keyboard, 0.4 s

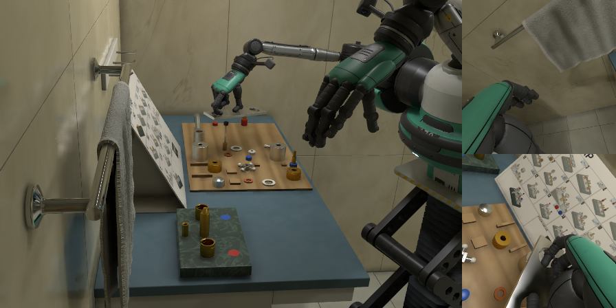R 14 526 1531, 1 100 1, -77 1 -63, 26, tips 17 18 109, 17 74 108, 6 45 63, -10 42 56, -22 42 51. L 182 267 734, 0 100 0, 89 0 45, 96, tips 15 12 123, 21 -106 124, 4 -106 125, -13 -107 122, -28 -104 102. Base. Camera 669, 2 39 92, 100 -5 0

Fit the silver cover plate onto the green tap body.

R> d1 s73 q9 x15
